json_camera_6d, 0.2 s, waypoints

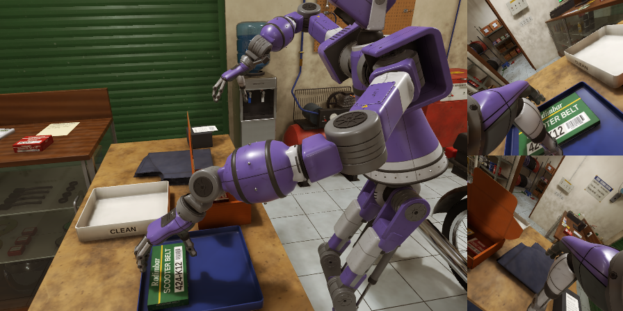R -10 -218 1228, -6 92 39, -97 4 -24, 96, tips 15 -12 123, 21 106 124, 4 106 125, -13 107 122. L -151 232 736, 1 88 47, 98 -10 15, 96, tips 15 9 124, 21 -102 126, 4 -102 126, -13 -103 122. Camera 1402, -3 -92 -40
{"right": {"position": [-0.010, -0.218, 1.228], "rotation": [0.239, 0.389, -0.890, -0.969, 0.039, -0.244], "gripper": 0.096, "thumb": [0.015, -0.012, 0.123], "index": [0.021, 0.106, 0.124], "middle": [0.004, 0.106, 0.125], "ring": [-0.013, 0.107, 0.122]}, "left": {"position": [-0.151, 0.232, 0.736], "rotation": [-0.180, -0.464, 0.867, 0.984, -0.096, 0.153], "gripper": 0.096, "thumb": [0.015, 0.009, 0.124], "index": [0.021, -0.102, 0.126], "middle": [0.004, -0.102, 0.126], "ring": [-0.013, -0.103, 0.122]}}

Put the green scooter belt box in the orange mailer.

{"right": {"position": [-0.009, -0.218, 1.229], "rotation": [0.239, 0.387, -0.890, -0.969, 0.037, -0.244], "gripper": 0.096, "thumb": [0.015, -0.012, 0.123], "index": [0.021, 0.106, 0.124], "middle": [0.004, 0.106, 0.125], "ring": [-0.013, 0.107, 0.122]}, "left": {"position": [-0.151, 0.232, 0.738], "rotation": [-0.180, -0.464, 0.868, 0.984, -0.094, 0.154], "gripper": 0.096, "thumb": [0.015, 0.008, 0.125], "index": [0.021, -0.103, 0.125], "middle": [0.004, -0.103, 0.126], "ring": [-0.013, -0.103, 0.122]}}
